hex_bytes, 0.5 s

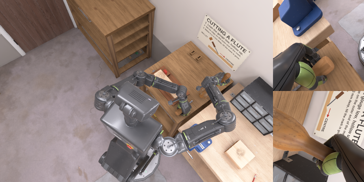R 582 1228 613, 81 55 -21, 16 14 98, 0, tips 12 47 119, 21 44 121, 3 51 123, -12 52 122, -28 51 108. L 294 1405 478, -11 98 15, -56 -19 81, 32, tips 15 -21 124, 21 -69 126, 4 -68 125, -12 -64 122, -27 -64 109. Base. Camera 2278, -2 91 42, 100 2 0

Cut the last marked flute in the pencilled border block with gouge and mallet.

9377FF81F803840775CF881979C81F7FC87181780784A80B80083C7FF80485E8077FF8038028297F18009607EAA268AE80A6A18637FE7488317F47978118017BE800800800800
